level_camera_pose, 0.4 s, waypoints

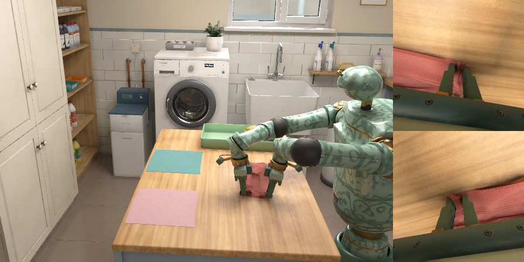R 203 762 1308, 17 98 -3, 15 1 99, 16. L 305 762 1289, -18 98 4, -16 1 -99, 16. Base. Camera 778, 0 36 93, 100 -1 0
R551690577517598497515501599016 L576691572482598504484501401016 B500500500

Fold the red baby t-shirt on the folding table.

R551691578517598497515501599000 L576691573482598503484500401000
